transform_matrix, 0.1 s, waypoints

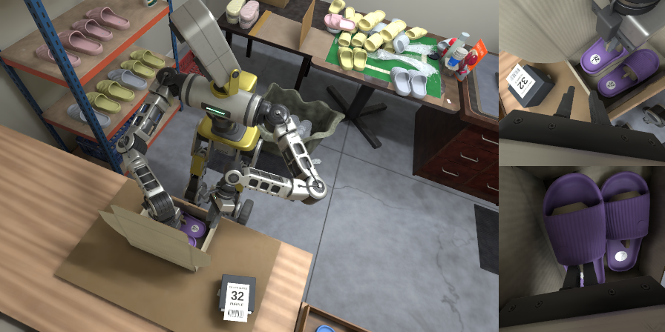R 532 13 895, 11 9 -99, -99 -2 -12, 7. L 454 137 976, 52 -13 -84, -68 -65 -33, 28. Base. Camera 815 298 1912, -56 -10 -82, -34 93 11
right matrix: 0.029 -0.993 0.113 0.532 -0.996 -0.019 0.089 0.013 -0.086 -0.116 -0.990 0.895; gripper: 0.007
left matrix: 0.508 -0.683 0.525 0.454 -0.748 -0.652 -0.126 0.137 0.428 -0.328 -0.842 0.976; gripper: 0.028
base: 0.000 0.000 0.000

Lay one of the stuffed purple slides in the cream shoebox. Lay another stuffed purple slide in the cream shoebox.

right matrix: 0.029 -0.993 0.116 0.537 -0.996 -0.019 0.089 0.013 -0.086 -0.118 -0.989 0.844; gripper: 0.000
left matrix: 0.517 -0.675 0.527 0.454 -0.738 -0.663 -0.125 0.137 0.434 -0.325 -0.840 0.976
